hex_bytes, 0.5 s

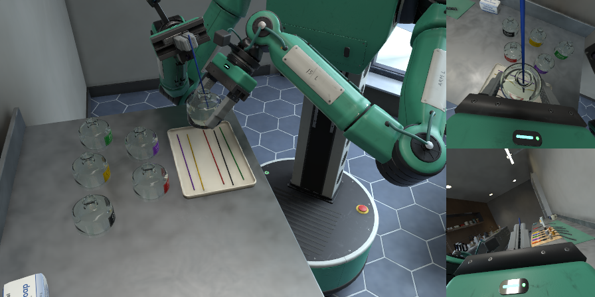R -61 311 678, 28 -31 -91, -90 24 -36, 2. L -44 477 700, -62 70 -35, -48 1 87, 75. Camera 610, 0 63 77, 100 0 0

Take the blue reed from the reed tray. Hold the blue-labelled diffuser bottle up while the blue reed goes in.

79E7FE7CB800800800FEF800801800800800800690
